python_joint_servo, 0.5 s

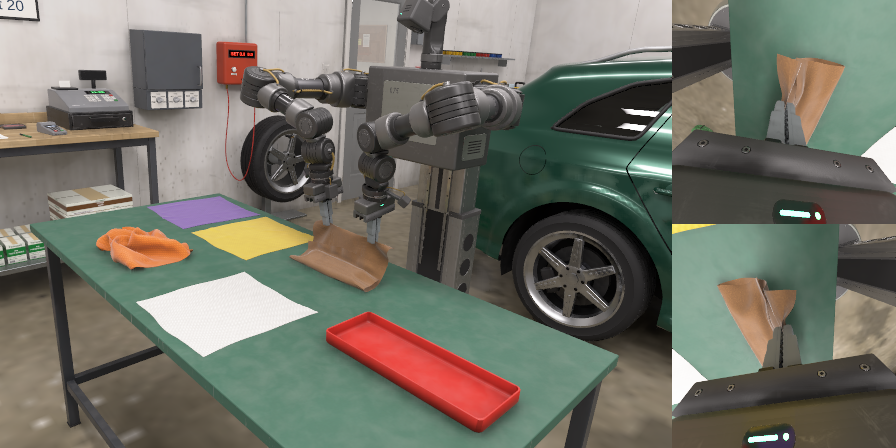R joints 93 14 -110 119 -64 0 103, 376 -73 920, -14 10 -99, -99 0 14, 2. L joints 95 18 -113 121 -62 0 100, 377 107 920, -14 -10 -98, 99 -1 -14, 2. Torso joints 783. Base. Camera 1383 981 1389, -67 -68 -31, -72 69 5
right.servo_j([1.629, 0.237, -1.927, 2.072, -1.111, 0.000, 1.804])
right.gripper.move(0.002)
left.servo_j([1.656, 0.320, -1.976, 2.120, -1.078, -0.002, 1.751])
left.gripper.move(0.002)
torso.move(0.783)
base.move(0.000, 0.000, 0.000)

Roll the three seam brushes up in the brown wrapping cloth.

right.servo_j([1.633, 0.238, -1.925, 2.069, -1.112, 0.007, 1.801])
right.gripper.move(0.000)
left.servo_j([1.660, 0.320, -1.974, 2.115, -1.080, 0.005, 1.748])
left.gripper.move(0.006)
